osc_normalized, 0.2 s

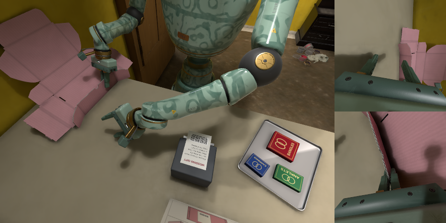R 477 -180 41, 38 15 -91, 17 -98 -9, 5. L 595 44 63, 42 -71 -56, -6 -64 76, 66. Base. Camera 664 401 546, -42 -42 -81, -68 73 -3

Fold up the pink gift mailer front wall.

[0.005, 0.013, -0.115, -0.101, 0.203, -0.013, 1.00, -0.073, -0.005, 0.034, -0.044, -0.410, -0.141, -0.02, -0.003, -0.002, 0.000]
